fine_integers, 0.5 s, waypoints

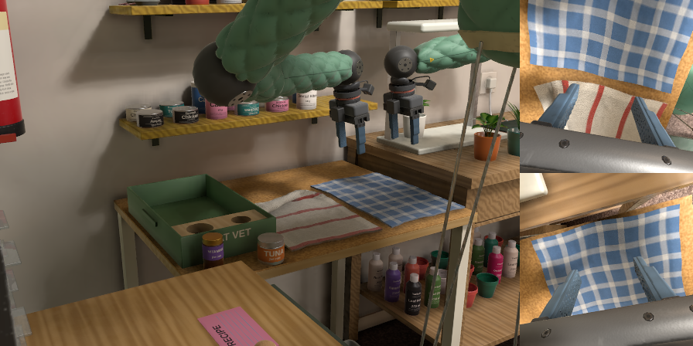R 574 -362 170, -3 -13 -99, -97 24 0, 70. L 616 -187 169, -3 -13 -99, -97 23 0, 70. Base. Camera -326 964 551, 72 -63 -30, -66 -75 -1
57353,-36231,17013,18742,-23813,1253,7000,61634,-18670,16853,18759,-23833,1273,7000,0,0,0

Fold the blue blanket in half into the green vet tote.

57105,-37518,2904,16582,-20890,4706,7000,61195,-20197,2517,17412,-22014,3536,7000,-5,-1,-3
